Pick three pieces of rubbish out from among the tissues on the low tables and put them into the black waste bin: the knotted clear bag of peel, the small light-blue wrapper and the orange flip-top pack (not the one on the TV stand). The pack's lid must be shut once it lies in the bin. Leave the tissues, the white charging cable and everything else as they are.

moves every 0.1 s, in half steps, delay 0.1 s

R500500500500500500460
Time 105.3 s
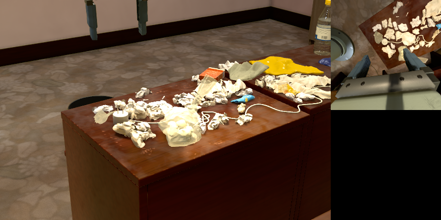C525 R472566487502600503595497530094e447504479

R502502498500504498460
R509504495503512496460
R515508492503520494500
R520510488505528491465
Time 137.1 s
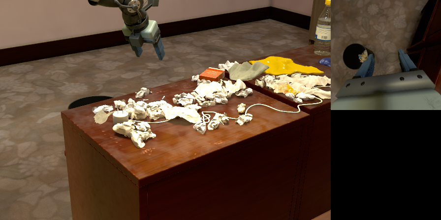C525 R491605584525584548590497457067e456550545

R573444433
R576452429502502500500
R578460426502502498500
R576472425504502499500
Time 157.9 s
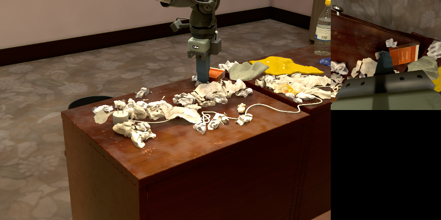C525 R524614547505599510546489588005e500549531

hold
hold
hold
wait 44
R498478498
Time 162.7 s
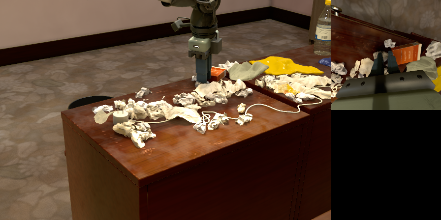C525 R524614547504599510546489588016e500549531

R498460498500502500540
R500458500504512499540
R503472504508522499540
R505486507510530499540
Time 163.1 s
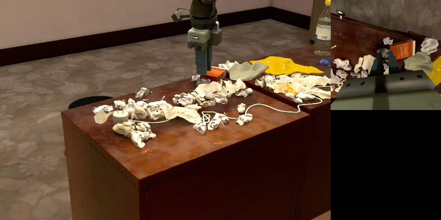C525 R524607548506599513555486582031e499543530

R507492509512534500540
R507496509512534500500
R505496507514534500500
R505496509514534502500
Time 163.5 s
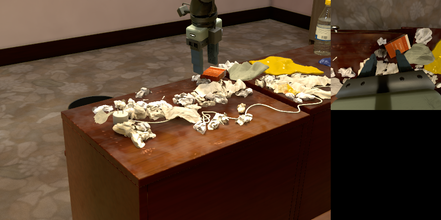C525 R525606549510598519572480567063e498542528

R505496509514534502500
R507496509514534502500
R505496507516534502500
R507496509516532504500
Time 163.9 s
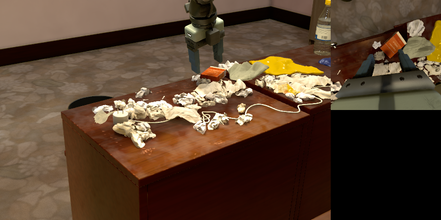C525 R527605551514595526586475544067e497543526

R505496509516532504500
R507494509516532504500
R505494507517534506500
R507496509517532506500
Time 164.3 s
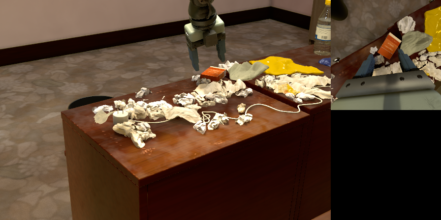C525 R528604553517593533595475520067e496543523

R505496509517532506500
R507494507517532508500
R507494507517532508500
R507494509517530508500
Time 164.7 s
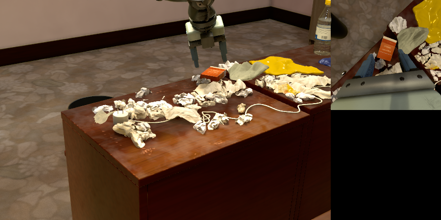C525 R529603555521589541598480491067e495544521

R505494509519530509500
R505494507519530511500
R505496507519530511500
R507496507519528511500
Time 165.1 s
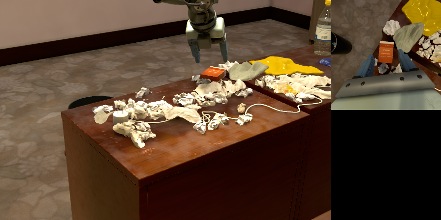C525 R530602556524585547595489470067e494545519

R505496507517526510500
R503496506513520508500
R501498504509514505500
R502500502506508503500
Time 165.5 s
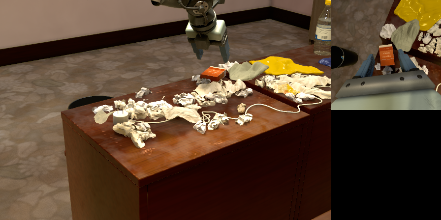C525 R531601557527581552590499455067e494546518

hold
hold
hold
R505518511
R510536519
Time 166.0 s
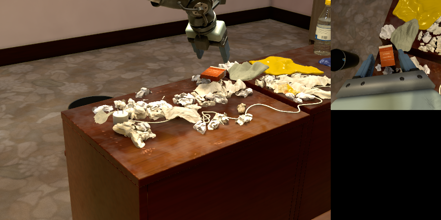C525 R532602558527581552589499454067e494548519

R511544522500502500500
R510542517
R507540511
R503536506
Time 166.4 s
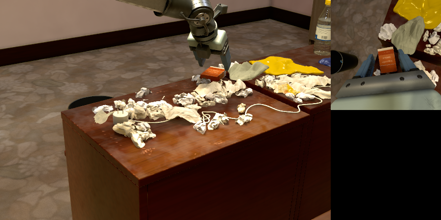C525 R534611562528581552588499453067e496556522

R502522502
hold
hold
R500498500500500500497
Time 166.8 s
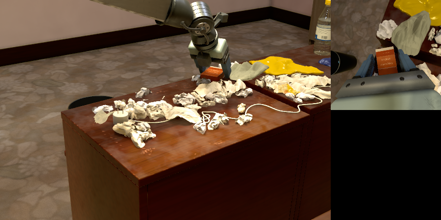C525 R534614562528581552589499453067e497558523

hold
hold
R500500500500500500497
hold
R500500500500500500497
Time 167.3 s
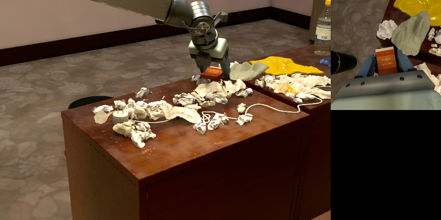C525 R534614562528581552589499453061e497558523

hold
R500500500500500500497
hold
R500500500500500500497
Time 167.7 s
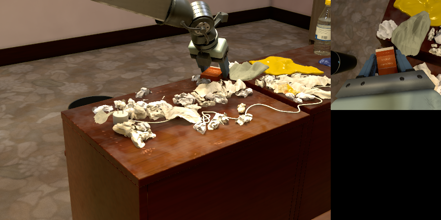C525 R534614562528581552589499453055e497558523

hold
R500500500500500500497
hold
R500500500500500500497
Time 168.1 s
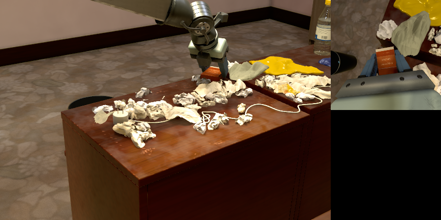C525 R534614562528581552589499453049e497558523

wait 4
R501486504
R503470508
R503454508
R501450504
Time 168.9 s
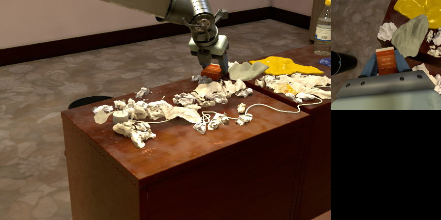C525 R534610563528581552589499453048e497553524

R500452500
R500458500
R500478500
hold
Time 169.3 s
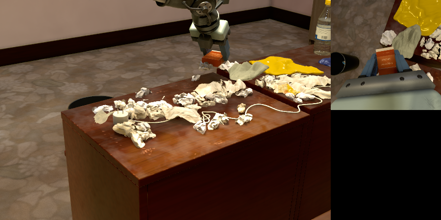C525 R534600563528581552588499453048e497546524

hold
hold
R483500488500504500500
R465500475500510500500
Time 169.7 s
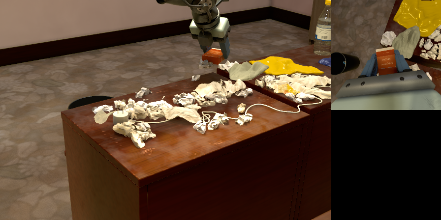C525 R533600563528581551588499453048e495546523

R445502460500516502500
R432504451500518502500
R425504444500520500500
R425504444500522498500
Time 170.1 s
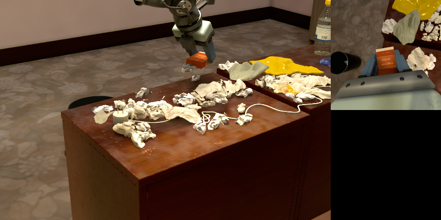C525 R520601553534581548581500442048e479546516

R436508451500518500500
R448516463500514500500
R467526475500510500500
R481530487
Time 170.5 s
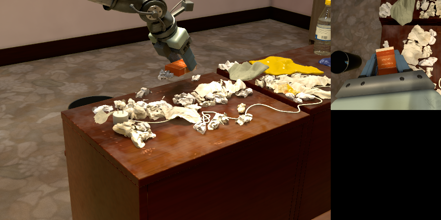C525 R509604545540581544574500433048e465548510

R493534495
R496536497
R500536498
R500532500500502500511
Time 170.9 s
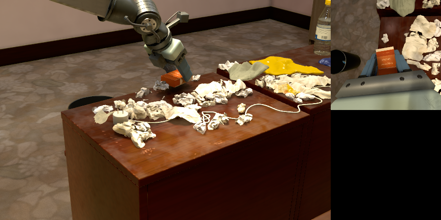C525 R508611544540581544574500433048e464555509

R500518500
hold
R500500500
hold
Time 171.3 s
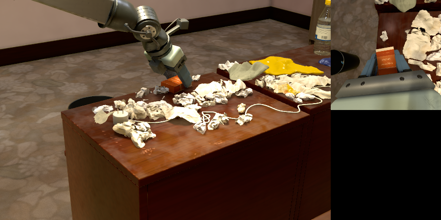C525 R508614544540581543574500432057e464557509

hold
hold
hold
R500484500
R498466498
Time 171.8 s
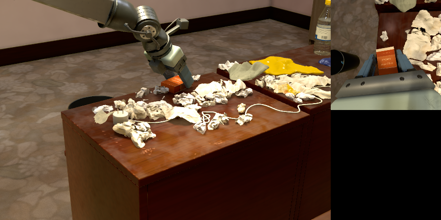C525 R508613544540581543574500432059e464556509

R486458484498500502500
R470460470
R457476456498500502500
R452492451498500502500
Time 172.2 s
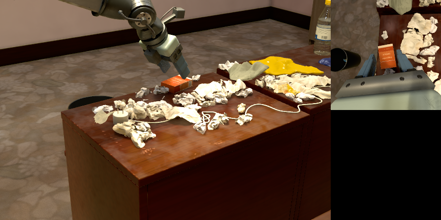C525 R502605538539582542573500432059e459548505

R459502456497500504500
R472502470
R486502486
hold
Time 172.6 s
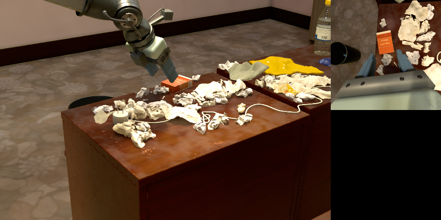C525 R496605532538583541573500432059e453548499

hold
R500512500498500500497
R498524500498500500496
R500530500
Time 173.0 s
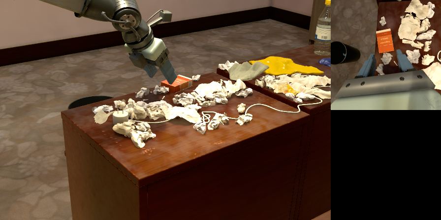C525 R496608531538583541574499432059e453550499

R500530500
R500528498
R500526498500498500497
R500516500
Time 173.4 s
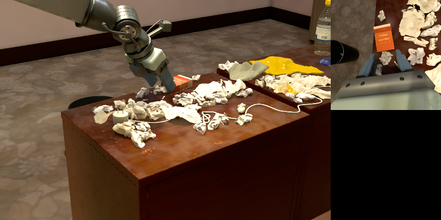C525 R496614531538583541574499433052e453555499

hold
hold
R498500500500502500497
R500500500500502500496
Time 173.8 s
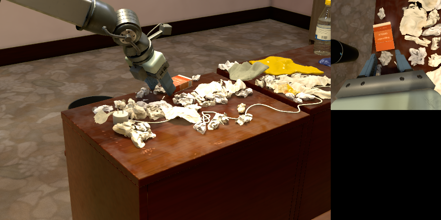C525 R496614531538583541574499432049e453556499

R500500500500500500500
R500500500500498500497
hold
R500500500500500500497
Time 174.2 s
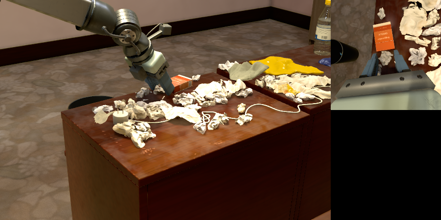C525 R496614531538583541574499433045e453556499

hold
R500500500500500500497
hold
R500500500500500500497
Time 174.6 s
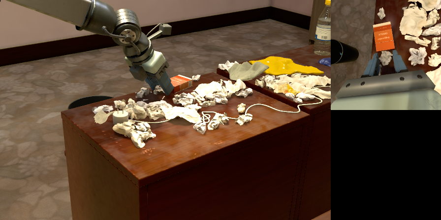C525 R496614531538583541574499433036e453556499

hold
R500500500500500500497
hold
R500500500500500500497
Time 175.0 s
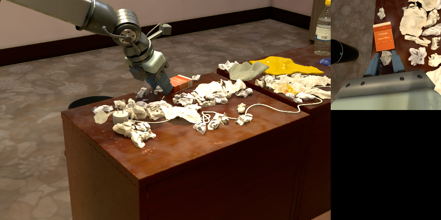C525 R496614531538583541574499433033e453556499

hold
R500500500500500500497
hold
R500500500500500500497
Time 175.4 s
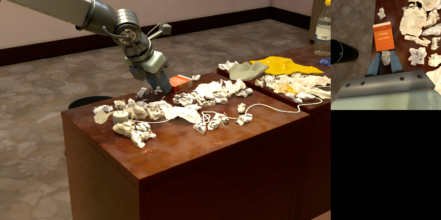C525 R496614531538583541574499433027e453556499

hold
R500500500500500500497
hold
R500500500500500500497
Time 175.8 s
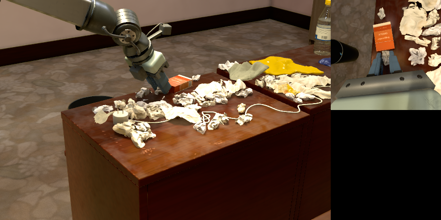C525 R496614531538583541574499433021e453556499

hold
R500500500500500500497
hold
R500500500500500500497
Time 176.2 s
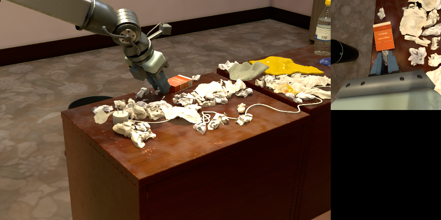C525 R496614531538583541574499433016e453556499

hold
R500500500500500500497
hold
R500502500500500500497
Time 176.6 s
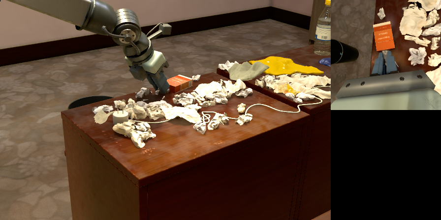C525 R496614531538583541574499433010e453556499

hold
hold
R500500500
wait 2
R498492498
R495482493
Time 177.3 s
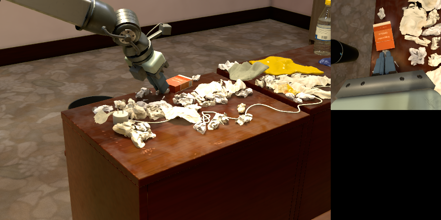C525 R495614531538583541574499433006e453555499

R491478491
R491478491
R488478486
R483478480
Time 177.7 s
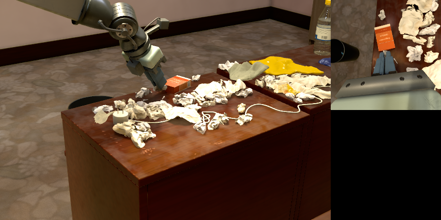C525 R493609529538583541574499433006e451551497

R479478477
R481482479
R488488486
hold
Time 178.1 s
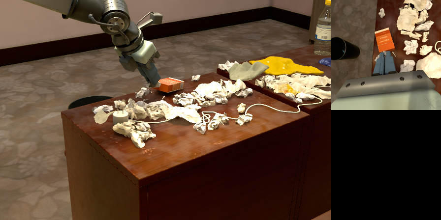C525 R490605525538583541574499433006e447547493

hold
hold
R505508507
R511514511
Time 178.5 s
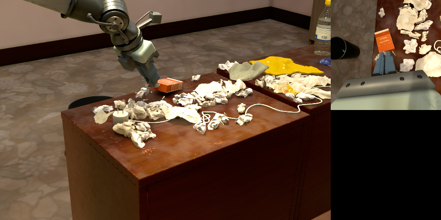C525 R490606525538583541574499433006e447548493

R514516514
R512514514
R507508509
R504502503
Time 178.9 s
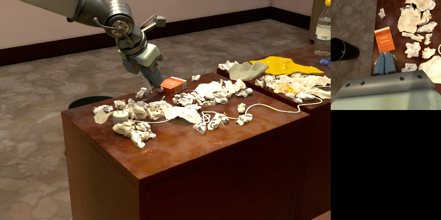C525 R492609528538583541574499433006e450551496

hold
hold
hold
R503506504
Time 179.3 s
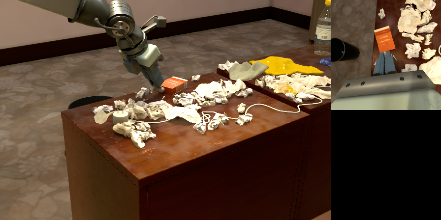C525 R493609528538583541574499433006e450551496

R509514507
R511516510
R511516510
R511516510
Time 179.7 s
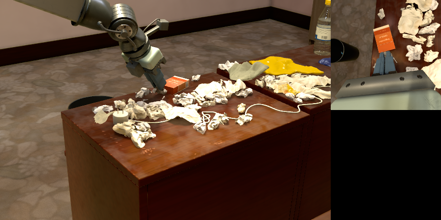C525 R495612530538583541574499433006e452553497

R511516510500500500540
R505510505500500500540
R502504502500500500540
R500500500500500500540
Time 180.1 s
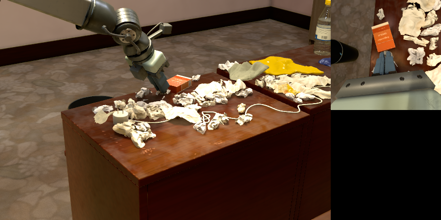C525 R496614531538583541574499433008e453555499

R500500500500500500540
hold
hold
hold
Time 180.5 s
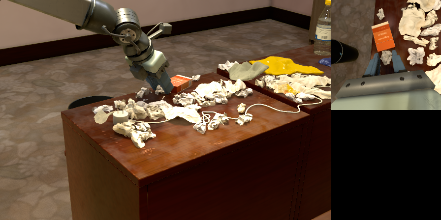C525 R496614531538583541574499433044e453555499

hold
hold
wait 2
R500476500
R503454504502500500514
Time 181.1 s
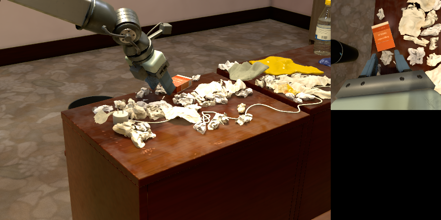C525 R496612531538583541574499433048e453554498

R526454530502496498500
R551470553503490496500
R555486558504490497500
R541494542504492499500
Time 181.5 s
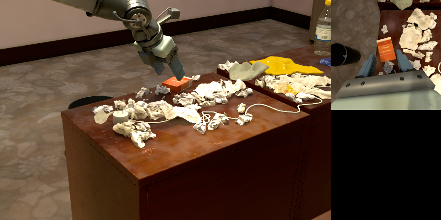C525 R504605539537581544577499436062e461549504

R521498523
hold
hold
hold
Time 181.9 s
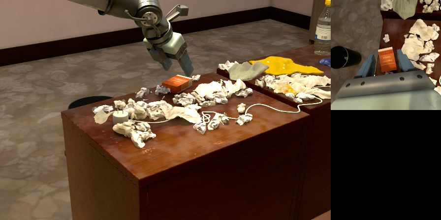C525 R507605542536581546578500438062e464549506

R503520504500496500500
R505538509500492500500
R507546509
R503536504
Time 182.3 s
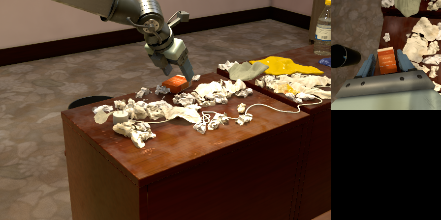C525 R507611543535581547581500441062e466554507

R502524502
hold
hold
R500498500500500500497
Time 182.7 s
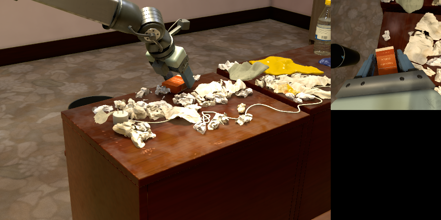C525 R508614544535581547580500441062e467557507

R500500500500500500496
hold
hold
R500500500500500500497
hold
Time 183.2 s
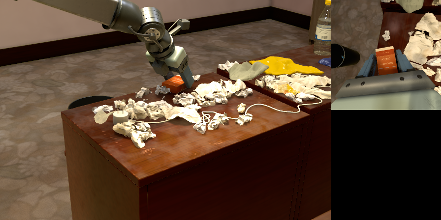C525 R508614544535581547580500441055e467557507

R500500500500500500497
hold
R500500500500500500497
hold
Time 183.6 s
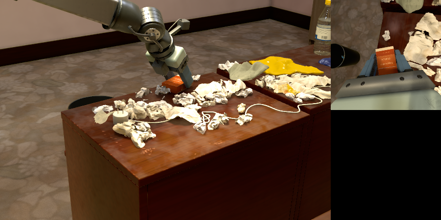C525 R508614544535581547580500441049e467557507

R500500500500500500497
hold
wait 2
R500480500
R500458498
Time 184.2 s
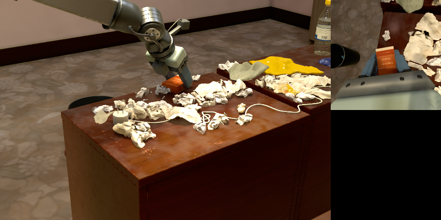C525 R508613544535581547581500441048e467556507

R499436494
R501428492
R501430492
R501448494
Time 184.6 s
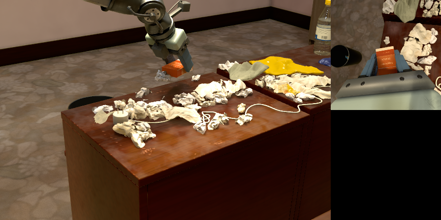C525 R508599542535581547580500441048e466543506

R499472496
R500490498
hold
hold
hold
